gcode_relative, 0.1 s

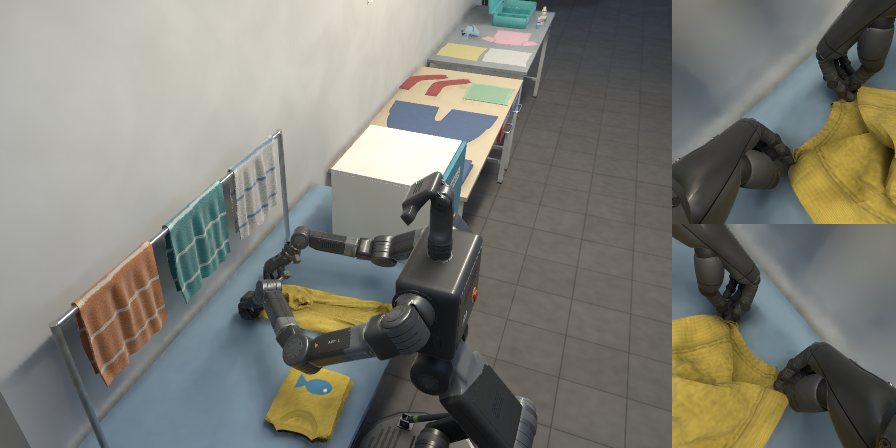R 634 -154 15, -5 9 -99, 88 47 0, 0, tips 14 61 114, 21 51 124, 4 53 124, -13 57 122, -27 59 109. L 623 -1 14, -1 -10 -100, -98 22 -1, 0, tips 14 -56 117, 22 -51 123, 4 -52 123, -12 -57 121, -27 -59 109. Base. Camera -255 1216 1439, 34 -74 -58, -91 -41 -2

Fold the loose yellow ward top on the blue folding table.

T1 G91 G1 X0.6 Y-0.2 Z2.5 A0.0 B0.0 C0.0 S12.5
T1 M100 (thumb) -0.1 -1.8 -0.2
T1 M100 (index) 0.1 3.2 -0.4
T1 M100 (middle) 1.3 4.0 0.6
T1 M100 (ring) 0.0 1.6 -0.1
T1 M100 (little) 0.0 2.0 0.0
T2 G91 G1 X0.7 Y0.2 Z2.5 A0.0 B0.0 C0.0 S5.8
T2 M100 (thumb) 0.3 2.0 0.3
T2 M100 (index) -0.2 -1.7 0.1
T2 M100 (middle) -0.5 -2.2 0.1
T2 M100 (ring) 0.0 -2.1 0.0
T2 M100 (little) 0.0 -2.0 0.0
